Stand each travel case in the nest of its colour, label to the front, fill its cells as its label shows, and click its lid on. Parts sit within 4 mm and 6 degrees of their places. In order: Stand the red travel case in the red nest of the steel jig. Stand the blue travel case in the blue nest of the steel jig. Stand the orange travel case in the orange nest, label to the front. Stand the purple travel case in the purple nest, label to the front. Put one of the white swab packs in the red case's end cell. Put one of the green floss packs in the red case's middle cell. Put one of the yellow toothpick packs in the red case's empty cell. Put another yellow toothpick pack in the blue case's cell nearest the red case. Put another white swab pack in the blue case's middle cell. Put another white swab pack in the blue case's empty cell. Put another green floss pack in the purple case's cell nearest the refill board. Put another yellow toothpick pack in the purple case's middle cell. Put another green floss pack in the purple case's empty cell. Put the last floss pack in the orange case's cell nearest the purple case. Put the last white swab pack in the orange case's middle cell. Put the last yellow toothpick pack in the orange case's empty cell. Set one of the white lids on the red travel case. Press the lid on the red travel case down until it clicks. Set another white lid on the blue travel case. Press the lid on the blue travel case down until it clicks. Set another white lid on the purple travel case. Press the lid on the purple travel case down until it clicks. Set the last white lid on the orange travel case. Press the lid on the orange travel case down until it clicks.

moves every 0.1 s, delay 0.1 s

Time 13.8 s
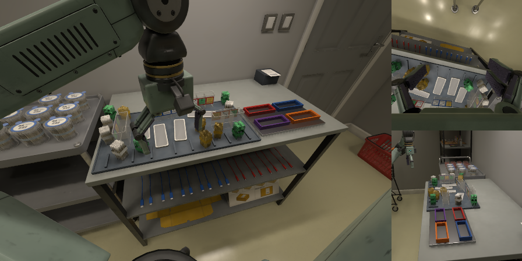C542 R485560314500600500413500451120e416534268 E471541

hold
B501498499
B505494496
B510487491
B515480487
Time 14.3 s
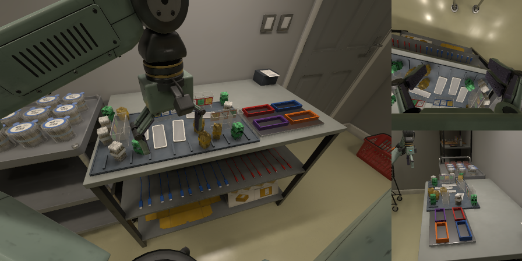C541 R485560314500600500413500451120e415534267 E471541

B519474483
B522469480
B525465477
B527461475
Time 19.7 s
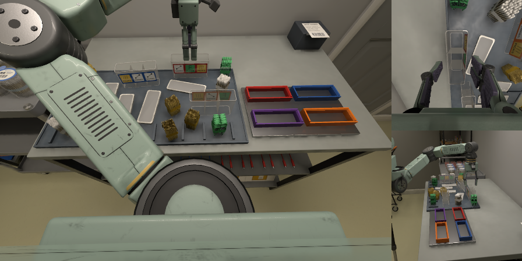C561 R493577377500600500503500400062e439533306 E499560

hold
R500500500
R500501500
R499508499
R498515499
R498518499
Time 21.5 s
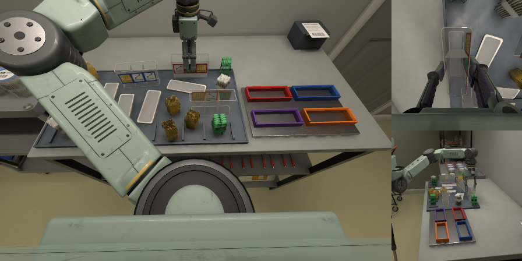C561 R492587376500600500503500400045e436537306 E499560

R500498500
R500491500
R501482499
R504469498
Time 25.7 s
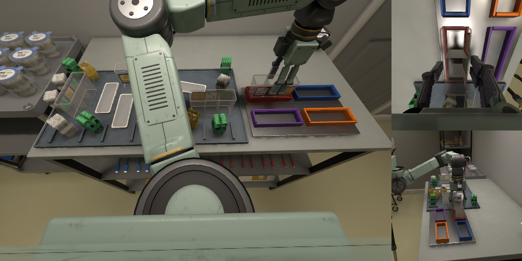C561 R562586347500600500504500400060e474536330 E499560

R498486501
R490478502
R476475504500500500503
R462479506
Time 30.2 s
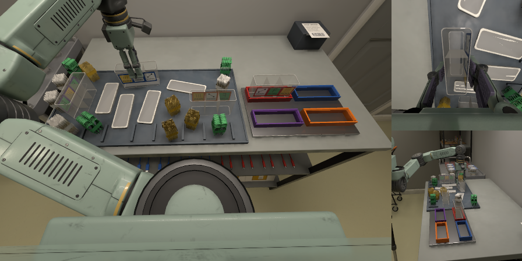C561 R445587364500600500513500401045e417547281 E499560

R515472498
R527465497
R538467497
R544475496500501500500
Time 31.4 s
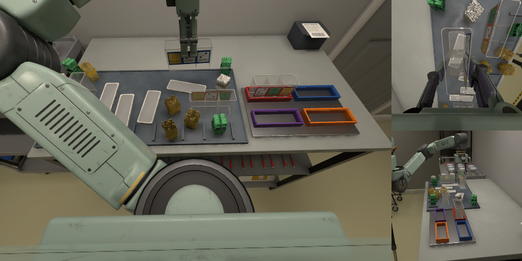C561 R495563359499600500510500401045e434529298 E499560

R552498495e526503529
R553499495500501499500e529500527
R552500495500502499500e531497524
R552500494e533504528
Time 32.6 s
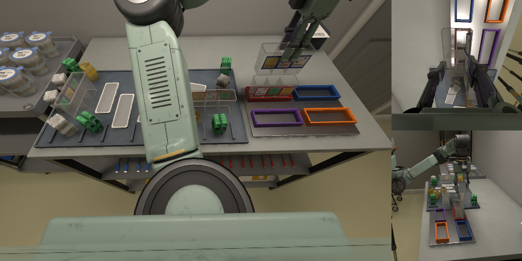C561 R564562352500600500505500400045e482529328 E499560

R552499495
R552500495501501499500
R553503495
R549508495
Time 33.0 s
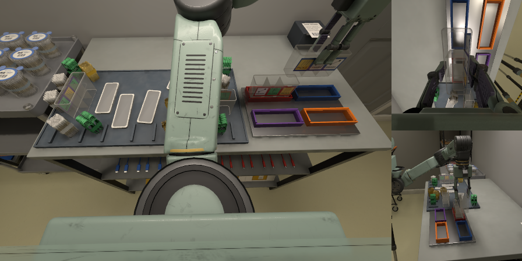C561 R587562350499600500504500400045e504528329 E499560

R537522497
R523535498
R510535501
R503524500
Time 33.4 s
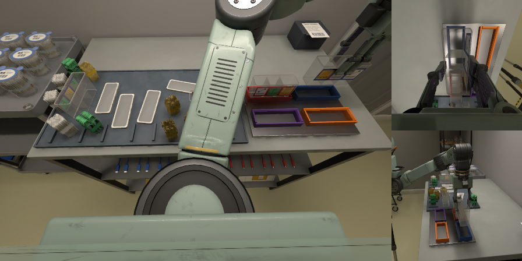C560 R604571348499600500504500400045e519533329 E499560

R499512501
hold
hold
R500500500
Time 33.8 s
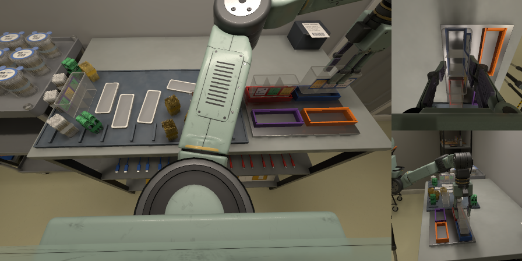C561 R605578349500600500504500400045e518536331 E499560

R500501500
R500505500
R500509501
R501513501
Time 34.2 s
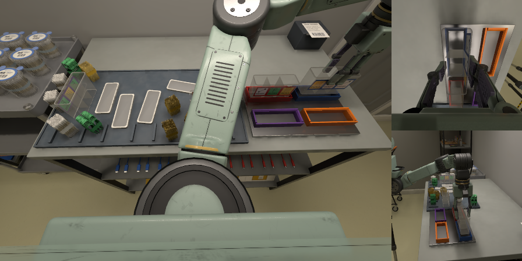C560 R605579349500600500504500400045e518536331 E499560

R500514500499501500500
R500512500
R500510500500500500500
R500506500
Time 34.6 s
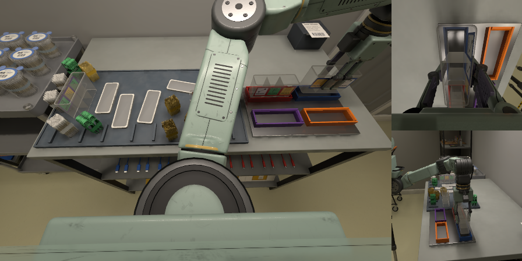C561 R605585349500600500503500400044e517539332 E499560

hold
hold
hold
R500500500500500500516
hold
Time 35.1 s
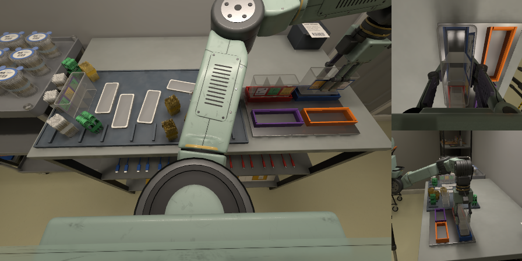C561 R605586349500600500503500400044e517539333 E499560

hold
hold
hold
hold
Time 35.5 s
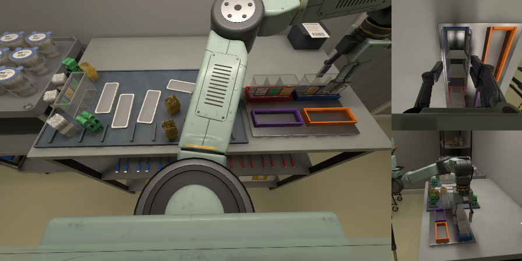C561 R605586349500600500503500400060e517539333 E499560

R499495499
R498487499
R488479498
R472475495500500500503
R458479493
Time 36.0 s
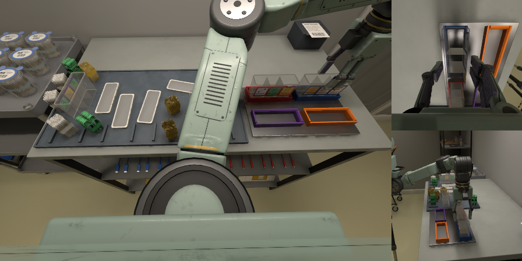C561 R603581348500600500503500400060e515537332 E499560

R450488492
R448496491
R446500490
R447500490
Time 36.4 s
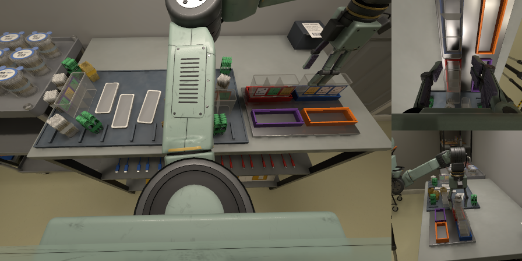C561 R583575345501600501503501400063e495533332 E499560

R446501491
R447501491
R447500491
R446500490
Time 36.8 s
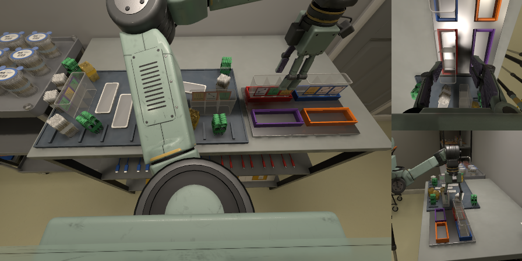C561 R560575340501600501503501400063e472533328 E499560

R445501490
R446501491
R446501490
R446502490
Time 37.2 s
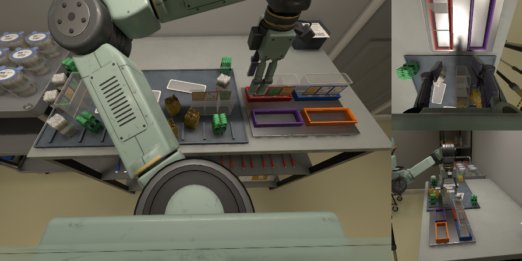C561 R537575336501600501503501400063e451536319 E499560

R448503491e459509467
R455503493e465501464
R468504494e476501472
R482504496
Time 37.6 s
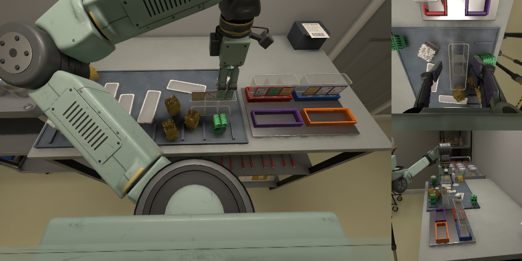C561 R515576332501600501503501400063e433541304 E499560

hold
hold
hold
R499508500
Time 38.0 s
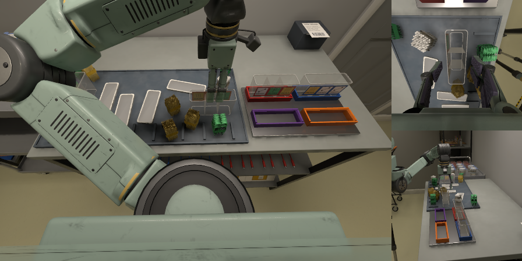C560 R511577331500600500503500400063e429541300 E499560

R498516500
R498520500
R499518500
R500513500
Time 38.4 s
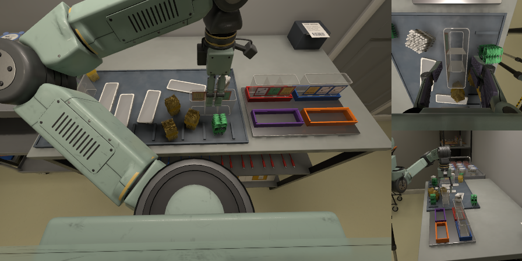C561 R510583331500600500503500400063e428544300 E499560

R500508500500500500480
R500504500
hold
hold
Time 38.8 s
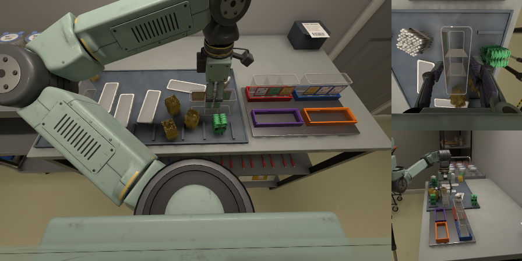C561 R510587331500600500503500400055e428546300 E499560

hold
hold
R500499500
R501491500
R504481500500501500500
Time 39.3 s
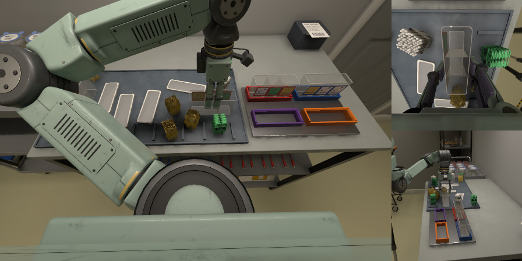C561 R510587331500600500503500400045e428546300 E499560

R512469499500505500500
R521462498500511500500
R528466497500520500500
R530476497500528500500
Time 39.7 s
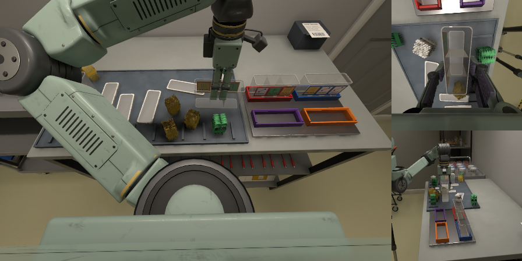C561 R515574331500600500495500400045e433540304 E499560

R530483497500532500500
R529488497500532500500e528498524
R529491497500532500500e525489515
R530492497500532500500e526488513
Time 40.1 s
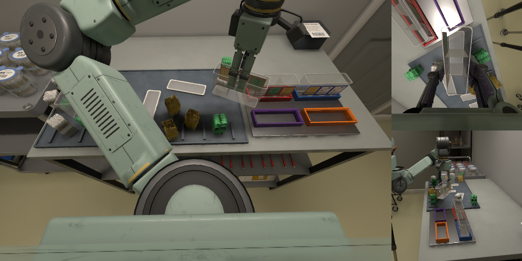C561 R528566329500600500452500412045e445538315 E499560

R530494497500532500500
R530496498500532499500
R531497497500532499500
R531497497500533500500e530498514
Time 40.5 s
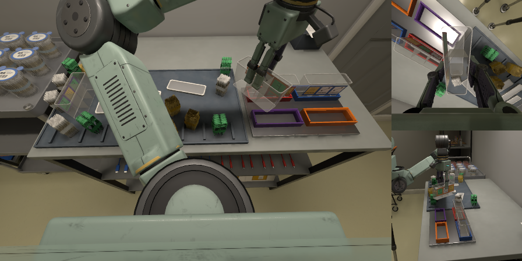C561 R541563328500600500417500444045e457536322 E499560

R531498497500533500500e528491508
R530499497500532500500e529496509
R531499497500532499500
R531500497500532499500
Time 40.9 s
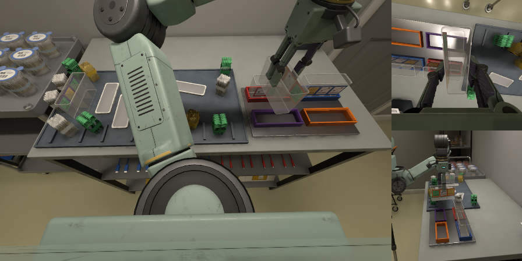C560 R554562327499600500400499490045e471535328 E499560

R530501497500532500500e528496505
R530501497501532500500e527493502
R531501497501532499500e530501505
R531502497500532499500
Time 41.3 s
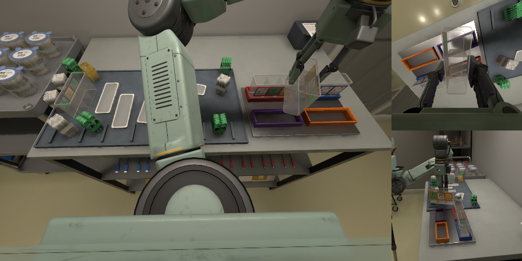C560 R568562326499600500407499538045e484534331 E499560

R530503497500532500500
R530503496500533500500e528497500
R530504497500532499500e525495498
R530505497500532499500e528503500
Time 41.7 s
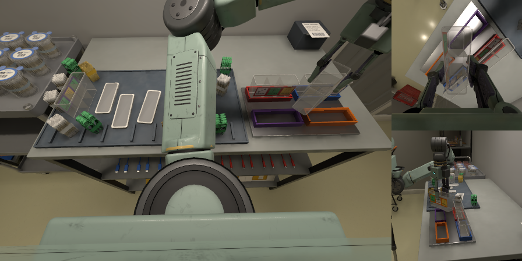C561 R581564325499600500436500577045e498536333 E499560

R531508497500532499500
R532510497500530500500
R536518496501527500500
R536525496501520499500
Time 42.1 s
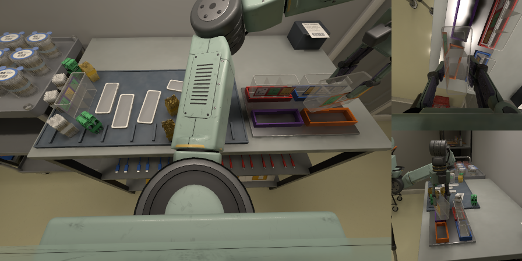C561 R595567323499600499478501598045e512539334 E499560

R525526498500511499500
R511521500
R503512500
hold
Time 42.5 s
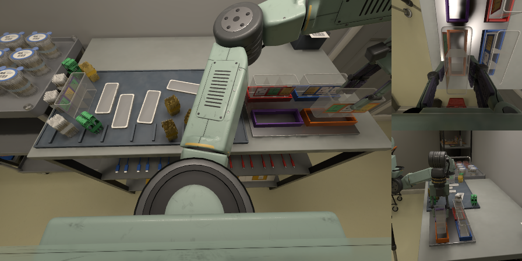C561 R605577322500600500497500600045e521545334 E499560

R500500500
hold
R500501500
R501504502
R502509503
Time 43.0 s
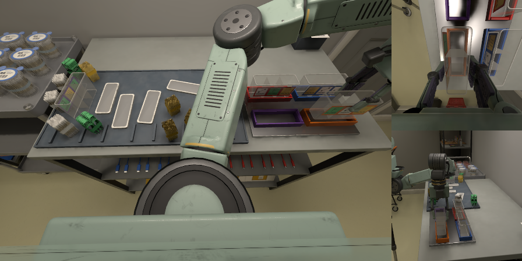C561 R606578322500600500497500600045e521546334 E499560

R502513502
R501514501
R500513501
R500510500
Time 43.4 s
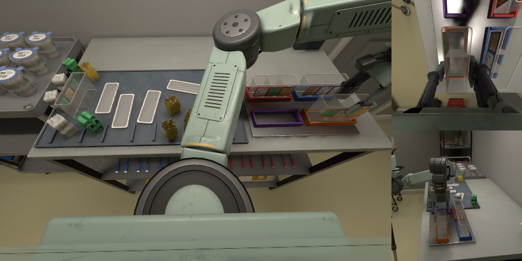C561 R606583323500600500497500600045e521548335 E499560

hold
R500502500
hold
hold
R500500500500500500515
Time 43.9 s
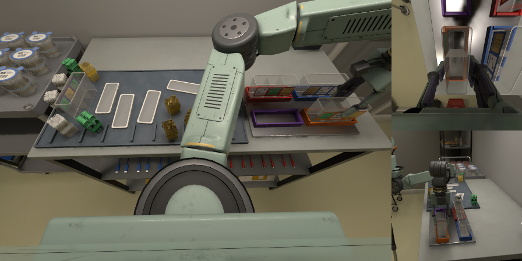C560 R606586323500600500497500600045e520550335 E499560

hold
hold
hold
hold
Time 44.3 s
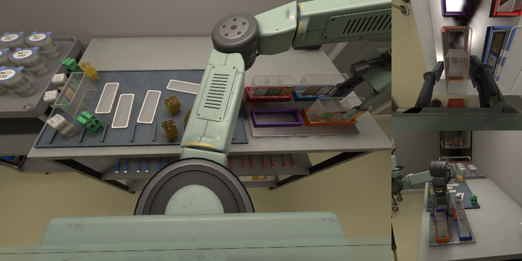C561 R606586323500600500497500600060e520550335 E499560

hold
R499496500
R497487500
R486479502500499500503
R470475503500497500500
